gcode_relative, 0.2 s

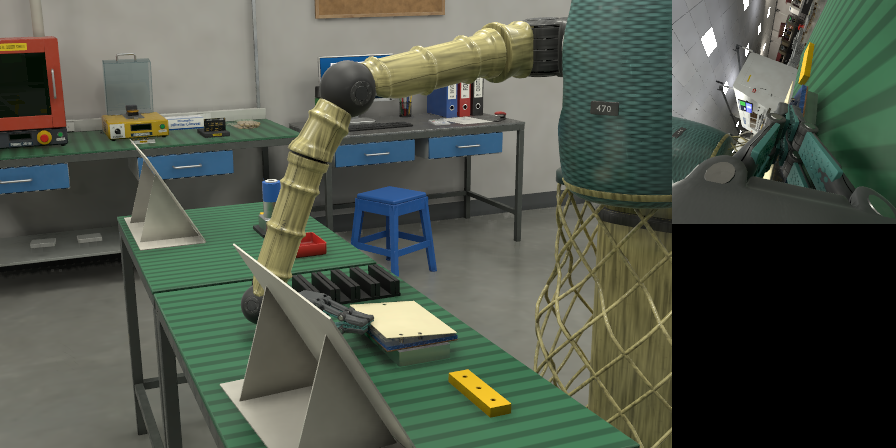R 676 -261 859, -28 96 -4, 6 -2 -100, 1. Base. Camera 1854 771 1468, -71 -66 -25, -68 74 -2

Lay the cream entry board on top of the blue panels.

G91 G1 X0.2 Y0.1 Z-2.1 A0.0 B0.0 C0.0 S0.5
